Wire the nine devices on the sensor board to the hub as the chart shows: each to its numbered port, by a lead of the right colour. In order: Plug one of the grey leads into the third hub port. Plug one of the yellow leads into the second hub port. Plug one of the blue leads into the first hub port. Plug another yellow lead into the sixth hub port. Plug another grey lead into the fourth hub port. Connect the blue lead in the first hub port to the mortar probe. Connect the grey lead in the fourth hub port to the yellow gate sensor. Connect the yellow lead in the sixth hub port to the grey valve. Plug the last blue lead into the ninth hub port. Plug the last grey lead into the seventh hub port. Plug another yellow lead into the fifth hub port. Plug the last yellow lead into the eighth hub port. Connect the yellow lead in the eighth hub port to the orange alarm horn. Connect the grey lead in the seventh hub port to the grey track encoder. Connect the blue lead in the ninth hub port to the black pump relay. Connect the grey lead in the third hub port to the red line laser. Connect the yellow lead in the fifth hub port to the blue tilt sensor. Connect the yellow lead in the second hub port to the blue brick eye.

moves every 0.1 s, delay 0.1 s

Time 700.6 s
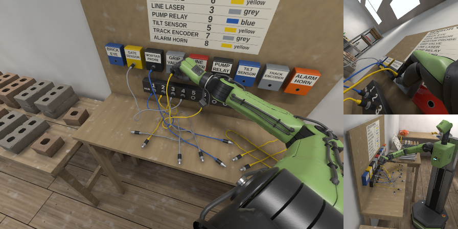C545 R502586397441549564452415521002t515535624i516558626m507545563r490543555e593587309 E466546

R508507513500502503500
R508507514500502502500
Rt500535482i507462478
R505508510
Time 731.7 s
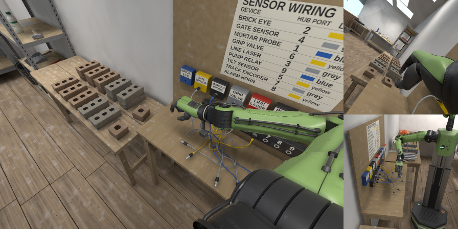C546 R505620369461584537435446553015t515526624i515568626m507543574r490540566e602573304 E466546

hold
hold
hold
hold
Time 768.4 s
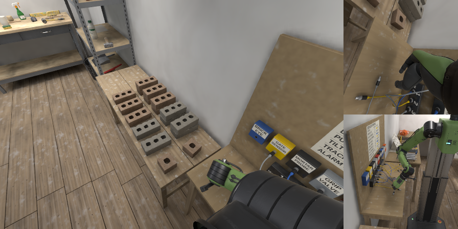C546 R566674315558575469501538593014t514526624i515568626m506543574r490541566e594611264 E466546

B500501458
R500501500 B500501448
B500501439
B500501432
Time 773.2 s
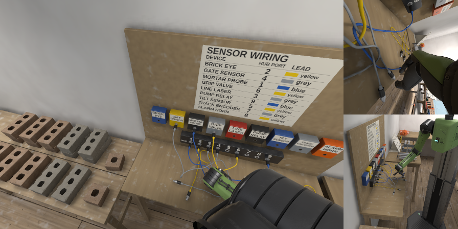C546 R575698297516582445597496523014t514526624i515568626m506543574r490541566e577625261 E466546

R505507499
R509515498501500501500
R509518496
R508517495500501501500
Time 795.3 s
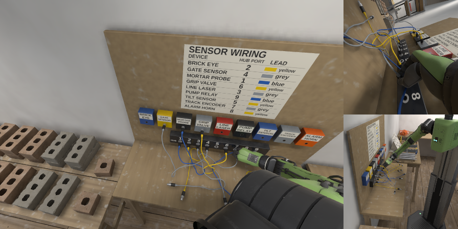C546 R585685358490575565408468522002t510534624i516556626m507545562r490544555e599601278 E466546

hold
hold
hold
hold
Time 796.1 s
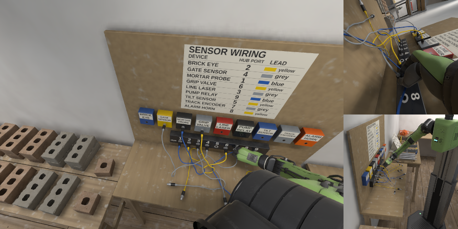C545 R585685359492575566407470522002t512534625i517556626m507545562r490544555e600601279 E466546

R499498514501501497500
R500498515501501497500
R500498512500501498500
hold
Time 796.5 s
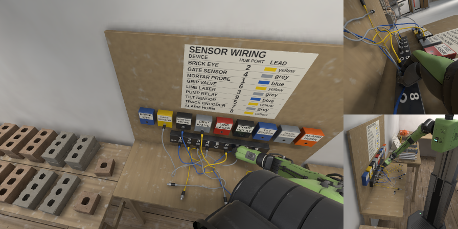C546 R585686361496575566407474525000t516539624i518550624m507545562r490544555e600601279 E466546

R499495502501499501500t504536481i506470481
R499494497501498503500
R498495496500498504500
R498495494500498503500
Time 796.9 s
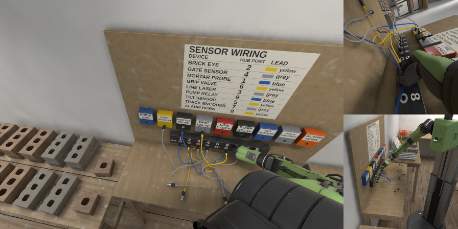C546 R585685360493575566407471523000t516539624i517550624m507546562r490544555e599601278 E466546

hold
R498496495
hold
hold
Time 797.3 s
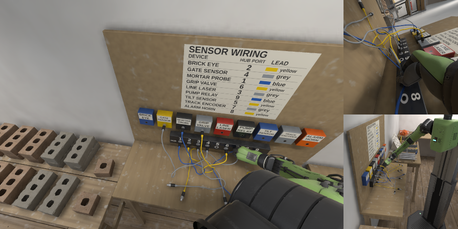C546 R584685359491575566407470522000t516539624i517550624m507546562r490544555e599601277 E466546

Rt504535481r500500501
Rt503525488i504480489m500499503r500499503
Rt500505497i500499498r500499505
Rt499491500i498513501m500497508r500497508
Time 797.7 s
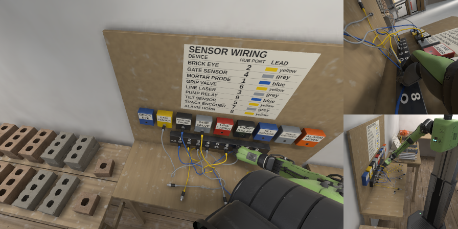C546 R584685359491575566407469522000t516539624i517550624m507545564r490543557e599601277 E466546

Rt499489500i498516501m499499509r500499506
Rt499489501i498517502r500499505
Rt499492500i498513501r500499503
Ri498510501m500500502r500499502
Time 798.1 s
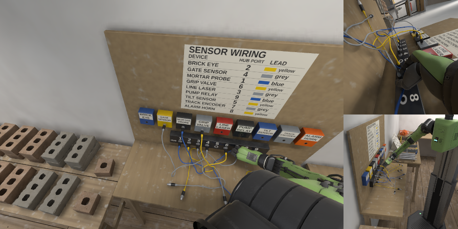C545 R584684360491574566407469522010t515528624i516563624m506543573r490541565e600601280 E466546

R500500501t499496500i499509501m500500501
R500499496502497499500t499501500i499506501
R501497493505495498500t500512498i501494499m500500498r500500499
R501498495t502524493i503481494m500500497r500500497
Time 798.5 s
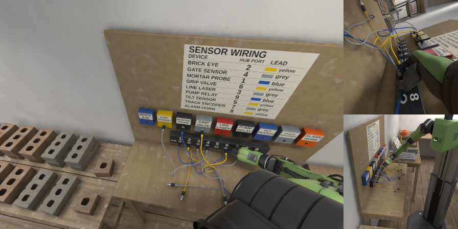C546 R585684358489573567406470518014t515527624i515567625m506544574r490540566e600601279 E466546

R500499499501499499500t503532487i505471488m500500497
Rt502522491i503480492m500500497r500500497
Rt501513496i502489497m500500497r500500497
Rt500505499i501496499m500500497
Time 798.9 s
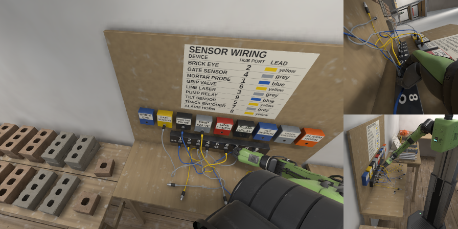C546 R585684358489572569406470516001t516535623i516560624m506544570r490540562e600601278 E466546

Rt500504500i500497500m500500497r500500497
Rt500503500i500499500m500500497r500501497
Rt500502500i499500500m500500497
Rr500502499
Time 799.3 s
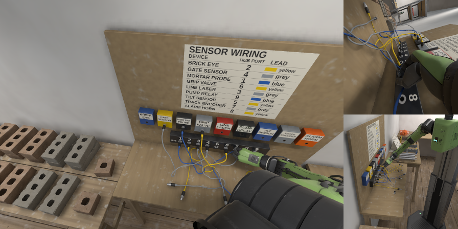C546 R585684358489572569406470516004t516534624i516562624m506544566r490541558e600601278 E466546

Rm500500501r500500502
Rt500510497i501492498m500500502
R499499502t501519493i503482494r500500501
Rt502526489i504476490m500501499r500501498
Rm500501498
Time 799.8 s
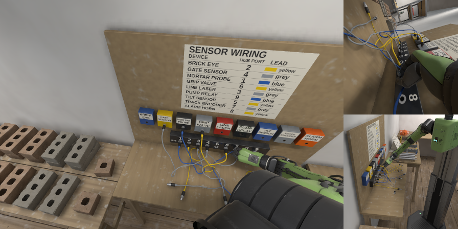C546 R585684358489572569406471516001t517535623i519560624m506544567r490542559e600601279 E466546

Rm500500497r500501497
Ri494482491m500500497
Rt503518492i493489495
Rm500501499
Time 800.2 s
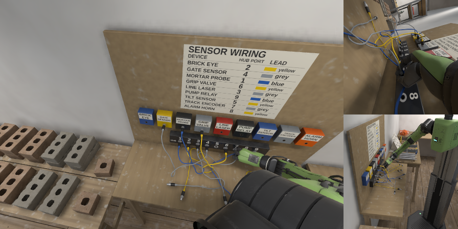C546 R585685358490572568406471517000t515542621i525551622m506544564r490543556e599601278 E466546

Rt503518492i496488494
Rt504520491i500485492
hold
Ri503486493
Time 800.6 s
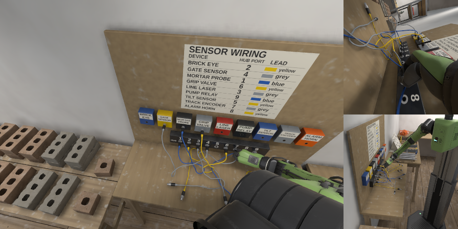C546 R585685357489572568406471516000t513542622i517550621m506545563r490543556e600601278 E466546

hold
hold
hold
hold
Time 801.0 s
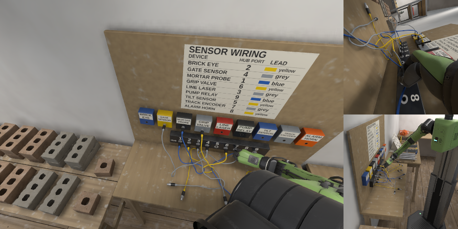C546 R585685357489572568406471516000t512542622i517550621m506545563r490543556e600601278 E466546

hold
hold
hold
hold
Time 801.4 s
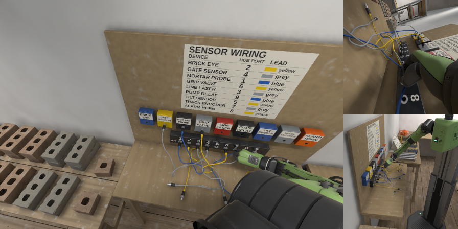C546 R585685357489572568406471516000t512542622i517550621m506545563r490543556e600601278 E466546

hold
hold
hold
hold
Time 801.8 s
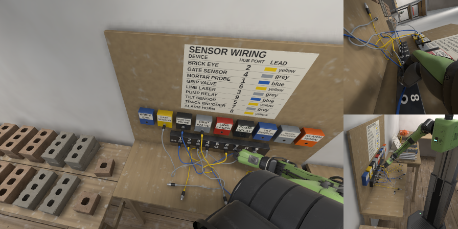C546 R585685357489572568406471516000t512542622i517550621m506545563r490543556e600601278 E466546

hold
hold
hold
hold
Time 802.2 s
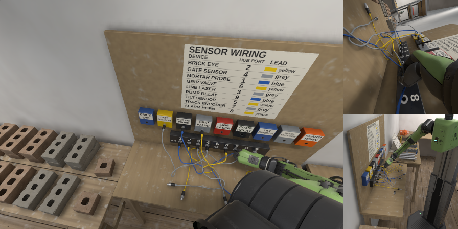C546 R585685357489572568406471516000t513542622i518550621m506545563r490543556e600601278 E466546

hold
hold
hold
hold
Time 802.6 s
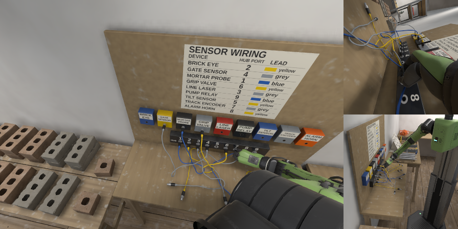C546 R585685357489572568406471516000t513542622i518550621m506545563r490543556e600601278 E466546

hold
hold
Rt505521491
Rt504514495i501492497m500500501r500500501
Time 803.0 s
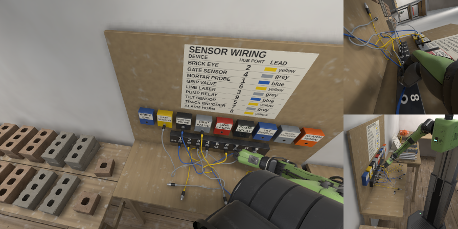C546 R585685357489572568406471516000t513542622i518550621m506545563r490543556e600601278 E466546

Rt503496500i499508502m500498504r500499505
Rt502480502i497522504m500497508
Rt502477503i497526504m500499508r500497507
Rt501477502i496530504m500500506r500499505
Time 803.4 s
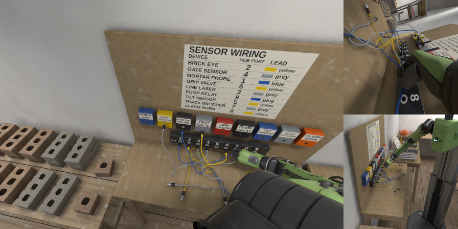C546 R585685357489572568406471516003t515532623i517556623m507542569r490542561e600601278 E466546

Rt501483500i498521500m500501504r500499504
Rt500488499i498518500
Ri499516500
hold
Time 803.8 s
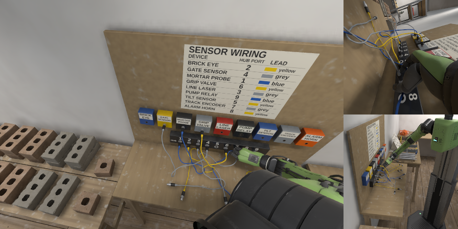C546 R585684358489572569406471516030t517514624i515575625m507543574r490540566e600601279 E466546

Rt498498500i500510500
R498495497499497501500t499510500i501495500m500500499r500500499
R499491492498495502500t500521497i502483497m500500497r500500497
R500487487498492503500t501531493i503473493
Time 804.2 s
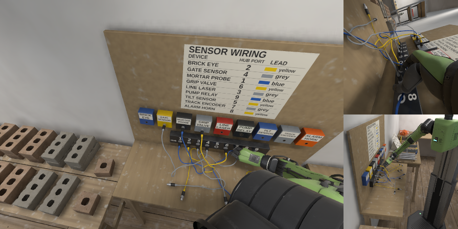C546 R585683357487572568406470514027t517517624i515574625m507543574r490540565e600600278 E466546

R501485484498491504500m500500497r500500497
R503485484497491504500t500509499i501493499m500500497r500500497
R503486485497492503500t498497503i499504503m500500497
R502489488498493503500t498493503i499506503m500500497r500500497
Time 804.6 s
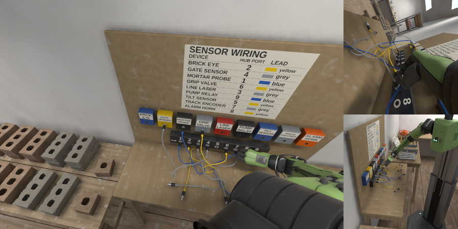C546 R586676350473574562407465502000t517540620i517554621m507544569r490540561e604594279 E466546

R502492490499495503500t499495503i499505503m500500497r500501497
R501494494t499496502i499504502m500500497
Rt499497501i499503501m500501498r500502499
R500499499500500500500t499499501i499501501m500500501r500501501
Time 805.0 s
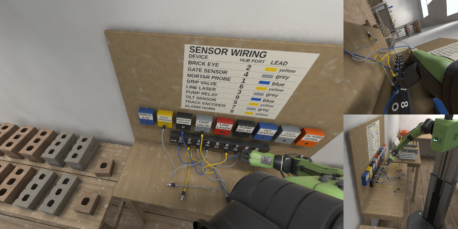C546 R586674347468574560408462498003t516534623i516560624m507544566r490541558e605592279 E466546

Ri499501501m500500503r500500503
R500500500t500499501m500500504r500499504
Rt499500500
Ri500499500m499500503r500499503
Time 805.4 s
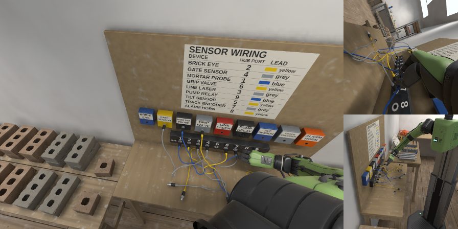C546 R586674347468574560408462498004t515533624i515561625m507544569r490541561e605592279 E466546

hold
Rm500500502
Rr500500501
Rm500500501
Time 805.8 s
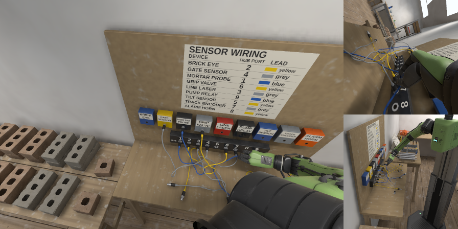C546 R586674347468574560408462498004t515533624i516560625m506544571r490540563e605592279 E466546

Rm500500501
Rr500500501
Rm500500501
hold
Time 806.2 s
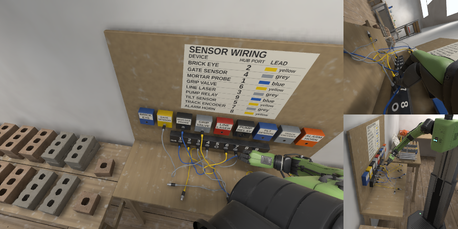C546 R586674347468574560408462498004t515533624i516560625m507544572r490540564e605592279 E466546

hold
hold
hold
hold
